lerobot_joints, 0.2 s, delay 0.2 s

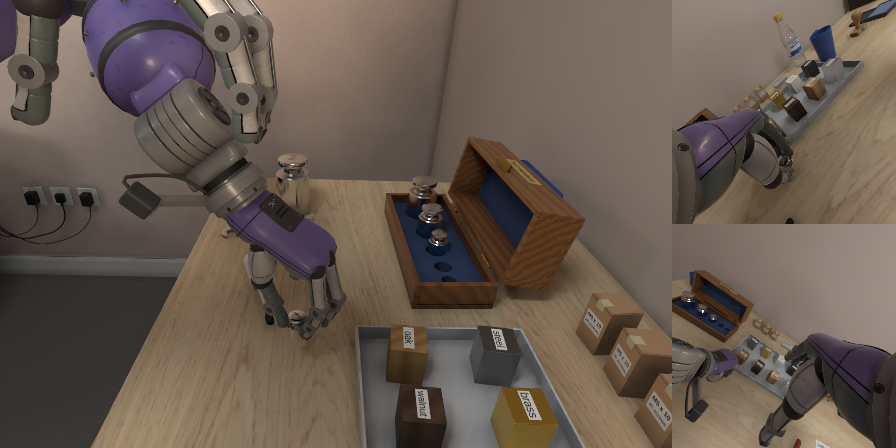R joints 148 8 -71 100 -94 108 -90, 411 82 317, 0 0 -100, 100 0 0, 96, tips 15 -12 123, 21 106 124, 4 106 125, -13 107 122. L joints -13 124 29 129 57 -36 69, 481 194 63, 5 -2 -100, -95 30 -5, 14, tips 15 -31 124, 24 -60 125, 7 -61 125, -10 -41 57. Torso joints 400. Camera 511 -146 380, 2 86 -50, 100 -1 3
{"right_j1.pos": 148.4, "right_j2.pos": 7.7, "right_j3.pos": -71.5, "right_j4.pos": 100.0, "right_j5.pos": -94.4, "right_j6.pos": 108.4, "right_j7.pos": -89.7, "right_grip.pos": 100, "right_thumb_x.pos": 14.9, "right_thumb_y.pos": -12.0, "right_thumb_z.pos": 123.1, "right_index_x.pos": 21.1, "right_index_y.pos": 105.6, "right_index_z.pos": 124.2, "right_middle_x.pos": 3.9, "right_middle_y.pos": 106.3, "right_middle_z.pos": 125.3, "right_ring_x.pos": -12.6, "right_ring_y.pos": 106.7, "right_ring_z.pos": 121.6, "left_j1.pos": -12.5, "left_j2.pos": 124.4, "left_j3.pos": 29.2, "left_j4.pos": 129.3, "left_j5.pos": 57.4, "left_j6.pos": -36.5, "left_j7.pos": 69.3, "left_grip.pos": 15, "left_thumb_x.pos": 15.0, "left_thumb_y.pos": -31.1, "left_thumb_z.pos": 124.1, "left_index_x.pos": 24.3, "left_index_y.pos": -59.9, "left_index_z.pos": 125.0, "left_middle_x.pos": 6.6, "left_middle_y.pos": -61.1, "left_middle_z.pos": 124.9, "left_ring_x.pos": -10.0, "left_ring_y.pos": -41.3, "left_ring_z.pos": 57.3, "t1.pos": 399.6}

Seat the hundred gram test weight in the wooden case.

{"right_j1.pos": 148.4, "right_j2.pos": 7.7, "right_j3.pos": -71.4, "right_j4.pos": 100.0, "right_j5.pos": -94.4, "right_j6.pos": 108.5, "right_j7.pos": -89.7, "right_grip.pos": 100, "right_thumb_x.pos": 14.9, "right_thumb_y.pos": -12.0, "right_thumb_z.pos": 123.1, "right_index_x.pos": 21.1, "right_index_y.pos": 105.6, "right_index_z.pos": 124.2, "right_middle_x.pos": 3.9, "right_middle_y.pos": 106.3, "right_middle_z.pos": 125.3, "right_ring_x.pos": -12.6, "right_ring_y.pos": 106.7, "right_ring_z.pos": 121.6, "left_j1.pos": -11.6, "left_j2.pos": 128.1, "left_j3.pos": 27.1, "left_j4.pos": 111.4, "left_j5.pos": 78.2, "left_j6.pos": -30.7, "left_j7.pos": 50.8, "left_grip.pos": 0, "left_thumb_x.pos": 17.0, "left_thumb_y.pos": -45.0, "left_thumb_z.pos": 120.1, "left_index_x.pos": 22.7, "left_index_y.pos": -53.7, "left_index_z.pos": 123.4, "left_middle_x.pos": 6.1, "left_middle_y.pos": -55.4, "left_middle_z.pos": 122.9, "left_ring_x.pos": -10.1, "left_ring_y.pos": -43.0, "left_ring_z.pos": 55.8, "t1.pos": 399.3}
